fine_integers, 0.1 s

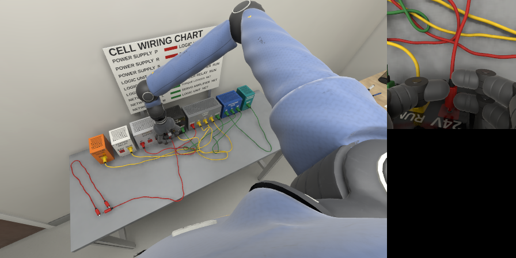R 670 -155 50, 1 -16 -99, -2 99 -16, 3, tips 0 -14 159, 15 9 161, -15 13 161. Base. Head -26 52. Camera 126 -38 829, 56 -27 -79, -44 -90 0
67047,-15499,5020,-375,31250,-2485,269,0,-1385,15893,1517,924,16074,-1517,1342,16067,0,0,0,-4511,8993

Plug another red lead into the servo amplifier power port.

67449,-15416,4935,-384,31242,-2477,0,0,494,14582,1517,-604,15050,-1517,-392,15058,0,2,-2,-4522,8995
